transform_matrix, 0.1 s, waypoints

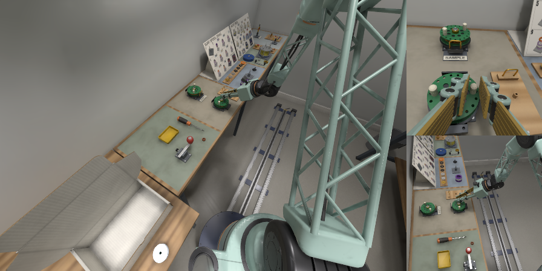R 873 162 80, 48 64 -61, 80 -60 0, 22. Base. Camera 52 219 725, 57 7 -82, 12 -99 0
matrix: 0.362 0.802 0.475 0.873 0.488 -0.598 0.636 0.162 0.794 0.001 -0.608 0.080; gripper: 0.022
base: 0.000 0.000 0.000

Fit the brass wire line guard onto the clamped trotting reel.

matrix: 0.372 0.796 0.478 0.878 0.485 -0.606 0.630 0.158 0.791 -0.002 -0.611 0.105; gripper: 0.054
base: 0.000 0.000 -0.001
